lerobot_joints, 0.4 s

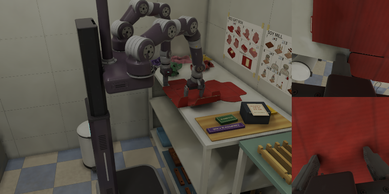R joints -26 69 12 80 39 17 -101, 450 46 17, 0 21 -98, 100 0 0, 94. L joints 17 47 43 90 20 0 -38, 354 281 12, 0 0 -100, 0 -100 0, 0. Torso joints 830. Base. Camera -213 -1230 768, 24 85 -47, 96 -29 -3
{"right_j1.pos": -25.6, "right_j2.pos": 69.1, "right_j3.pos": 11.9, "right_j4.pos": 79.8, "right_j5.pos": 39.0, "right_j6.pos": 17.5, "right_j7.pos": -101.4, "right_grip.pos": 100, "left_j1.pos": 17.2, "left_j2.pos": 46.9, "left_j3.pos": 43.3, "left_j4.pos": 90.1, "left_j5.pos": 20.3, "left_j6.pos": -0.1, "left_j7.pos": -37.6, "left_grip.pos": 0, "t1.pos": 830.1, "forward.pos": 0.0, "left.pos": 0.0, "turn_left.pos": 0.0}

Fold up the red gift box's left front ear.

{"right_j1.pos": -25.6, "right_j2.pos": 70.0, "right_j3.pos": 12.2, "right_j4.pos": 78.9, "right_j5.pos": 39.8, "right_j6.pos": 17.0, "right_j7.pos": -102.4, "right_grip.pos": 100, "left_j1.pos": 17.1, "left_j2.pos": 38.6, "left_j3.pos": 58.0, "left_j4.pos": 78.9, "left_j5.pos": 23.9, "left_j6.pos": 5.9, "left_j7.pos": -40.9, "left_grip.pos": 0, "t1.pos": 829.5, "forward.pos": 0.1, "left.pos": 0.2, "turn_left.pos": 0.0}
